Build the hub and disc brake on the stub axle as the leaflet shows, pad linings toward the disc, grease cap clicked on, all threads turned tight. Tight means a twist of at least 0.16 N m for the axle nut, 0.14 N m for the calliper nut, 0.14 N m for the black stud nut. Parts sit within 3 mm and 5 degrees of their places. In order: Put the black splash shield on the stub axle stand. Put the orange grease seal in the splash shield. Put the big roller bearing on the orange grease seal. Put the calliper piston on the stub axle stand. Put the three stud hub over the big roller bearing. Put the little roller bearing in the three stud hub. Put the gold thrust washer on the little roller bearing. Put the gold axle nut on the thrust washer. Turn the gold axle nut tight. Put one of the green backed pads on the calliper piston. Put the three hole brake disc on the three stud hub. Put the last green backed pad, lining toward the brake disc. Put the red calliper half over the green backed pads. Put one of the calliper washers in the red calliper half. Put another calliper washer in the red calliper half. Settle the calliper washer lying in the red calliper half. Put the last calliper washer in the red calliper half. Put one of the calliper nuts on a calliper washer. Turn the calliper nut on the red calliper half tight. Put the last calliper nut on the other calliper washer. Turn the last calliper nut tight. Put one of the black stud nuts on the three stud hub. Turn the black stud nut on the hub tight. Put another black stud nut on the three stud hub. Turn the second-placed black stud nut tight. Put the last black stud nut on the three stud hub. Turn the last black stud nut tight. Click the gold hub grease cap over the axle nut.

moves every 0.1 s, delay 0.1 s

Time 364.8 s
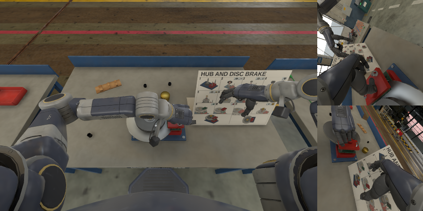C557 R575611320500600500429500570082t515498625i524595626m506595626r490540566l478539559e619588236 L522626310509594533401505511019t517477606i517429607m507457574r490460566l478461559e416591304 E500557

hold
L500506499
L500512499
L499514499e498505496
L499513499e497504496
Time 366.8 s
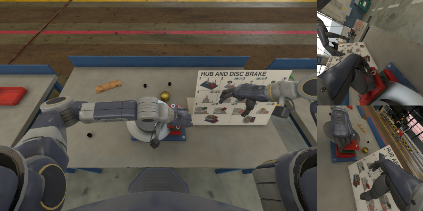C557 R575610320500600500429500570082t515498625i524595626m506595626r490540566l478539559e619588236 L523632310509594533401505511006t517469606i519441608m507457574r490460566l478461559e416593302 E500557

Lt500496498i500504498m500500497r500500497
Lt501497499m500500497r500500497l501500497
Lt500498502i500502502m500500502r500500502l500500502
Lt500497502i500503502r500500503
Li500503501
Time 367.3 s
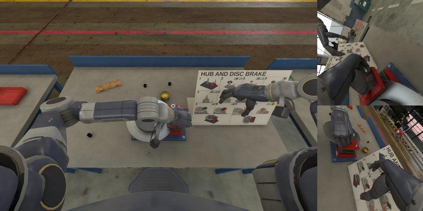C557 R575610320500600500429500570082t515498625i524595626m506595626r490540566l478539559e619588236 L523632310509594533401505511000t518466606i519444607m507457573r490460564l479461558e416593302 E500557

Lt500496500i501504500
Lt500496500
Lt500496500i500502500
Lt500500499
Lt500498498i500502498m500500498r500500498l500500498
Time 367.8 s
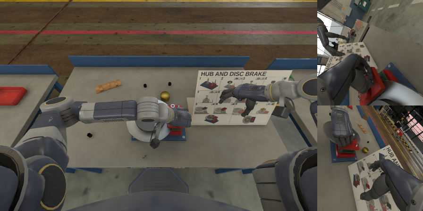C557 R575610320500600500429500570082t515498625i524595626m506595626r490540566l478539559e619588236 L522632310509594533401505511000t518461607i519448608m507457574r490460566l479461560e416593302 E500557

Lt501496498i501504498m500500497r500500497
Lm500500497r500500497l501500497
Lt500497499m500500497r500500497
Lm500500497r500500497l501499498
Lt500498499i500502499m500500497l500500498
L499498499l500500498
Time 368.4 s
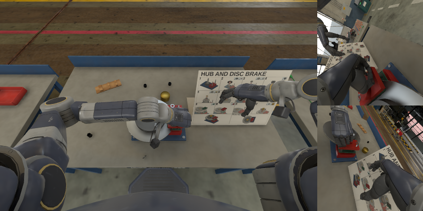C557 R575610320500600500429500570082t515498625i524595626m506595626r490540566l478539559e619588236 L523632310509594533401505511000t518461606i520450607m507457570r490460562l479460556e416593302 E500557

L499492497t499502500i499497500m500500501r500500501l500500501
L498486495t499508502i498489501m500500502r500500502l500500502
L497483497t500511500i498485500
L497483503497498500500t500509500i498488500m500500502r500500502l500500502
L497489516492494499500m499500502r500500502
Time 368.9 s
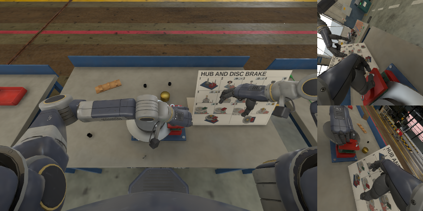C557 R575610320500600500429500570082t515498625i524595626m506595626r490540566l478539559e619588236 L522627309509594533401505511004t517468607i518440608m507457570r490460562l479460557e415591303 E500557

L497496529487491500500m499500504r500500502l500500502
L497499535484489500500i500499500r500500502
L497499535483489499500r500500502e504495504
L497500533486490499500e505496504
L497501530490492500500e507496505
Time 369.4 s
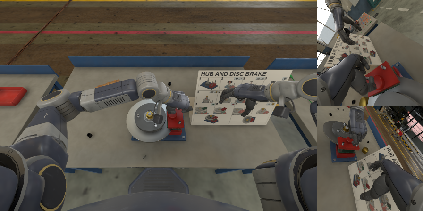C557 R575611320500600500429500570082t515498625i524595626m506595626r490540566l478539559e619588236 L521624323506599510400506494012t517472607i517433608m506457574r490460566l478460559e416588305 E500557

L498502524495496500500
L499502518
L499501509
hold
L499499499500500500500
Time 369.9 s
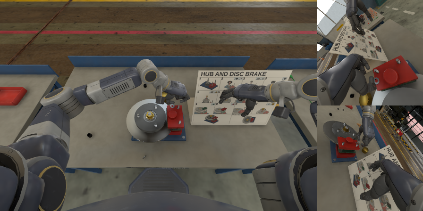C557 R575611319500600500429500570082t515498625i524595626m506595626r490540566l478539559e618588235 L520626334505600501401505486012t517472607i517433608m506457574r490460566l478460559e419587307 E500557

Ll501501501
L499500499
hold
hold
L494502498
L486508498
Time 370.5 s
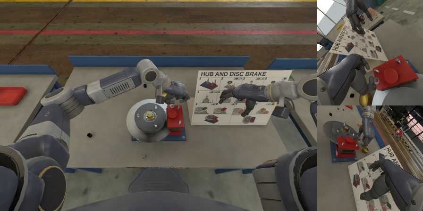C557 R575611320500600500429500570082t515498625i524595626m506595626r490540566l478539559e618588236 L520626334505600501401505486013t517473607i517433608m506457574r490460566l479461560e419587307 E500557

L485514498
L490518499
L496514499
hold
hold
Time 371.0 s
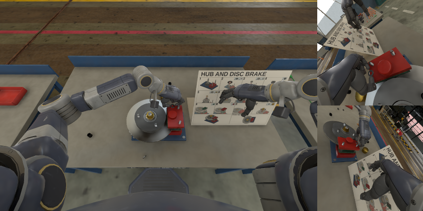C557 R576611320500600500429500570082t515498625i524595626m506595626r490540566l478539559e619588236 L515633334505600501401506486013t517473607i517433608m506457574r490460566l479461560e416592303 E500557

hold
hold
hold
Lt500499500i500501500
Lt500495500i500505500
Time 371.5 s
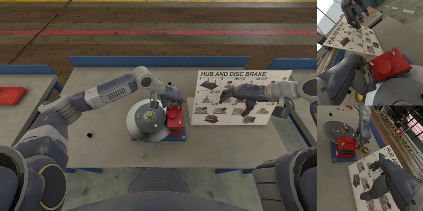C557 R575611320500600500429500570082t515498625i524595626m506595626r490540566l478539559e619588236 L515633334505600501401505486013t517473606i517433608m506457574r490460566l479461560e416592303 E500557

hold
L499500499i500505500
Li500505500
Lt500503500i500501500
Lt500500499i500503498m500500498r500500498l500499498
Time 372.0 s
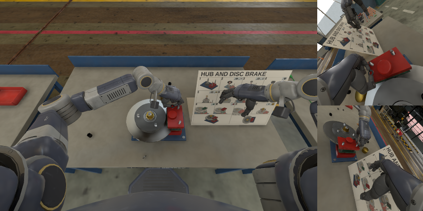C557 R575611320500600500429500570082t515498625i524595626m506595626r490540566l478539559e619588236 L515633334505600501401505486006t517469607i518438608m506457574r490460566l479461560e415592303 E500557

Li501503498m501500497r500500497l500500497
Lt501496499i501504498m501500497r500500497
L499500499m500500497r500500497l501500497
Lt500497499m500500497r500500497
Lm500500497r500500497l501499498
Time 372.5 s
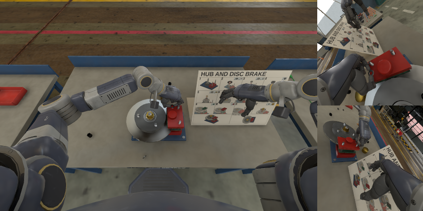C557 R575611320500600500429500570082t515498625i524595626m506595626r490540566l478539559e619588236 L515633334505600501401505486006t518469606i518438608m506457570r490460562l479461556e416592303 E500557

Lm500500497r500500497l500500498
hold
L499496499m500499498r500499498l500499498
L499490499
L499485499e499490505
L499483499i500504499m500500499r499499499
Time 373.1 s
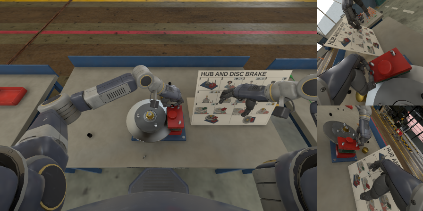C557 R575611320500600500429500570082t515498625i524595626m506595626r490540566l478539559e619588236 L515631334505600501401505486007t518469607i518438608m506456566r491459559l479460553e415591303 E500557

L501485498500503500500t500499499i500503499m500500501r499499500
L503491497500508500500r499499501l500500501
L505496497500515500500m500500502l500500502
L507500497500521500500r500500502
L508501497500525500500
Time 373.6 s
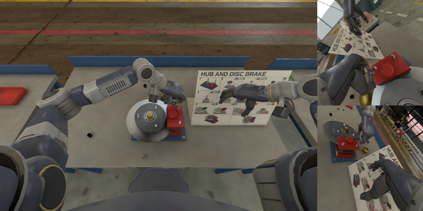C557 R575611320500600500429500570082t515498625i524595626m506595626r490540566l478539559e619588236 L517625334505600500400505498007t518469607i518438608m506456566r490458559l479459554e418587306 E500557

L508501496500527500500
L508500496500527499500e525493511
L508500496500525499500m500500501e526491511
L506500496501520500500t500498498i501504498r500500499
L504501496501515500500m500500499
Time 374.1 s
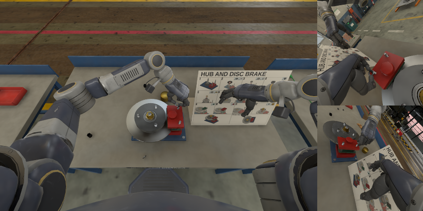C557 R575611319500600500429500570082t515498625i524595626m506595626r490540566l478539559e618588235 L521626332505600498411506545007t518469607i518438608m507456567r490459560l478459554e430585312 E500557

L502500497500509500500t500498499i501504499m500500499
Lt499498499m500501500
Lm500500501
L499500500r500500501
hold
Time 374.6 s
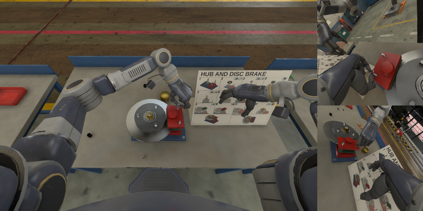C557 R575611319500600500429500570082t515498625i524595626m506595626r490540566l478539559e618588236 L523626331505600497418505557006t518469607i518438609m507456567r490459560l478459554e435584313 E500557

hold
L499500498
L499502498
L499504499
L499504499
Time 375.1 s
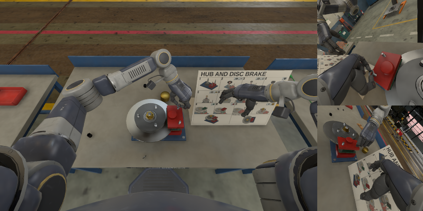C557 R575611319500600500429500570082t515498625i524595626m506595626r490540566l478539559e618588235 L523627331505600497418505557007t517469607i518438609m507456568r490459561l478459555e435584313 E500557

L499502499
hold
L499500499
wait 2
L499500499
L499501499
L499501499
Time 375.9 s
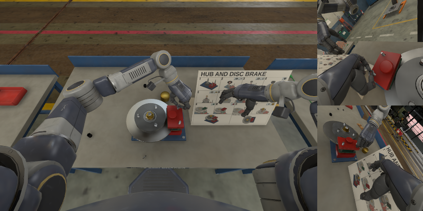C557 R575611319500600500429500570082t515498625i524595626m506595626r490540566l478539559e618588235 L523628331505600497418505557007t517469607i518438609m507456568r490459561l478459555e435585313 E500557

hold
hold
L499500499
L498501499
L498502499
hold
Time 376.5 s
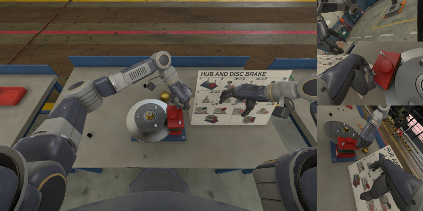C557 R575611319500600500429500570082t515498625i524595626m506595626r490540566l478539559e618588235 L523629331505600497418505557007t517469607i518438609m507456568r490459561l478459555e435585313 E500557

hold
hold
L499503499
L499506499
L499507499
L500505499
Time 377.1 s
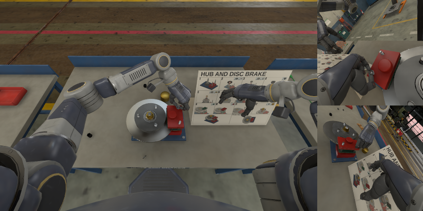C557 R575611319500600500429500570082t515498625i524595626m506595626r490540566l478539559e618588236 L523631331505600497418505557007t517469607i518438609m507456568r490459561l478459555e435586312 E500557

L499503499
hold
hold
L499499499t500499499i500503498
Lt500499500i500501500
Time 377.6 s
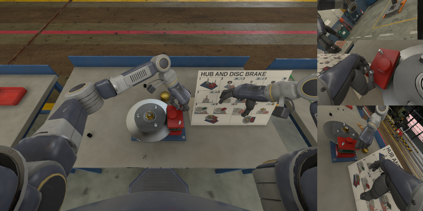C557 R575611320500600500429500570082t515498625i524595626m506595626r490540566l478539559e618588236 L523632331505600497418505557007t517469607i518438609m507456568r490459561l478459555e435587312 E500557

L499498499t500501500i500499500
L499496499t500502500i500498500
L499492499t500504500i500496500
L499487498t499506501i499493500m500500503r500500502l500500502
L499483498t499504500i499494499m500500505r500501503l500502503e499490504
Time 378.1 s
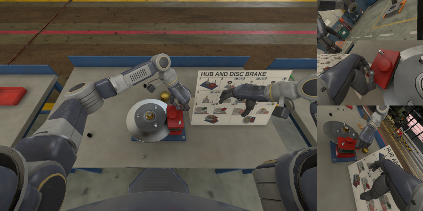C557 R575611319500600500429500570082t515498625i524595626m506595626r490540566l478539559e618588235 L523631331505600497418505557010t517471607i518436609m507456568r490459561l478459555e435586312 E500557

L499482499i499497499r500501503
L499489499m500500503r500501503l501501503
L499495499r500500502
L499499499m500500501r500500502
hold
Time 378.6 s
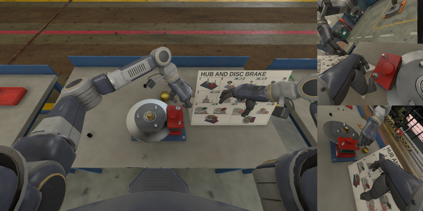C557 R575611319500600500429500570082t515498625i524595626m506595626r490540566l478539559e618588236 L523624331505600497418505557016t517475607i517431608m506456573r490460565l479461559e435583313 E500557

hold
R499495499e500496501 L499496499e501495500
R499488499e500489501 L499488499e501488500
R499481499e500481501 L499481499e501481500
R499475499e501477502 L499475498e500477501
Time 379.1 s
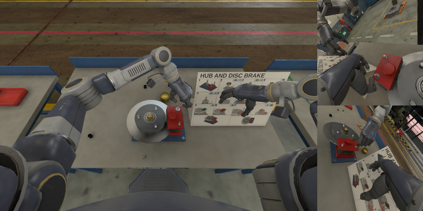C557 R575611319500600500429500570082t515498625i524595626m506595626r490540566l478539559e618590235 L523624331505600497418505557016t517475607i517431608m506456574r490460566l479461559e435584313 E500557

R499471499e502475503 L499471498e501476501
R499473498e502476503 L499473499e501477501
R499479499e500480501 L499480499e501480500
R499480499e500480501 L499480499e501480500
R498480499e500480501 L499480499e501479500
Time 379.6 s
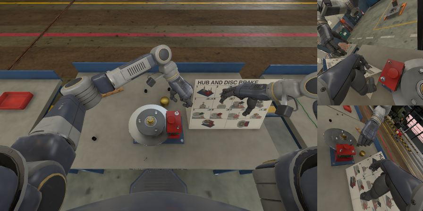C557 R576609320500600500429500570082t515498625i524595626m506595626r490540566l478539559e619589236 L523623331505600497418505557016t517475607i517431608m506456574r490460566l479461559e435583314 E500557

R498479498e500480501 L499479499e501479500
R499481499e499481500 L499481499e501480500
R499486499e499483499 L499486499e501483499
hold
hold
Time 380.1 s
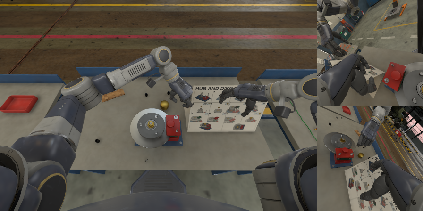C557 R575611320500600500429500570082t515498625i524595626m506595626r490540566l478539559e619589236 L523624331505600497418505557016t517475607i517431608m506456574r490460566l479461559e435583314 E500557

hold
hold
hold
B499500501
B493497509
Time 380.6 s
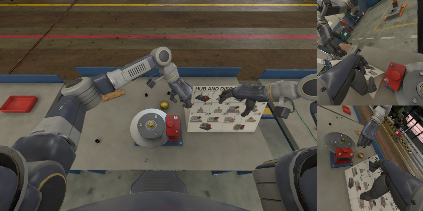C557 R575611319500600500429500570082t515498625i524595626m506595626r490540566l478539559e618588235 L523624331505600497418505557016t517475607i517431608m506456574r490460566l479461559e435583313 E500557

B482491525
B470484542
B460479555
B454476563
B452475566
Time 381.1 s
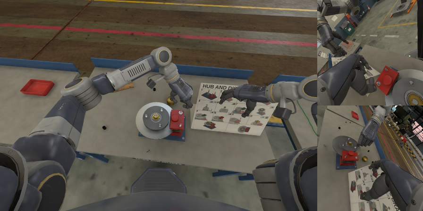C557 R576610318500600500429500570082t515498625i524595626m506595626r490540566l478539559e618588233 L523624330505600497418506557016t517475607i517431608m506456574r490460566l479461559e436583316 E500557

B454476564
B460479556
B470483544
B481490528
B493496511
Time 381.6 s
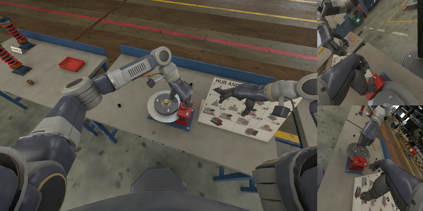C557 R575610320500600500429500570082t515498625i524595626m506595626r490540566l478539559e618588237 L523624332505600497418505557016t517475607i517431608m506456574r490460566l479461559e435583317 E500557

hold
hold
L498500500
hold
hold
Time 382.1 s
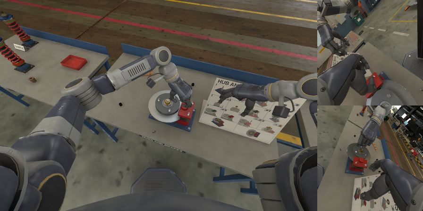C557 R575611319500600500429500570082t515498625i524595626m506595626r490540566l478539559e619588235 L523625331505600497418506557016t517475607i517431608m506456574r490460566l479461559e435583312 E500557

hold
hold
hold
L495503499500495500500t500502500i500499500
L492506497500490500500
